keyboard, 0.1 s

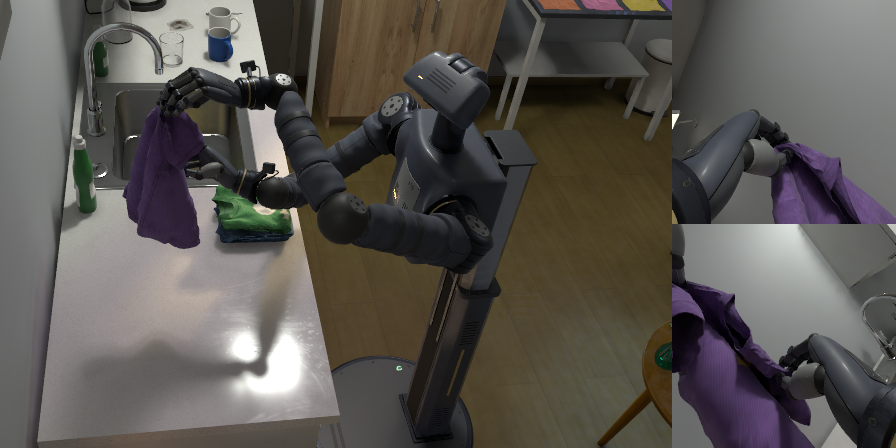R -230 1065 1326, -88 1 -48, -43 -44 78, 0, tips 17 45 122, 22 59 125, 4 58 124, -12 53 122, -28 55 109. L -226 864 1264, -79 51 -34, 47 86 20, 0, tips 16 -44 122, 21 -58 125, 4 -56 124, -13 -52 121, -28 -54 109. Base. Camera 1434, 7 66 74, 99 -11 0

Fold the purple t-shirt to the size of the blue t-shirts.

R> a2 r3 i3 q1 L> f2 s9 e1
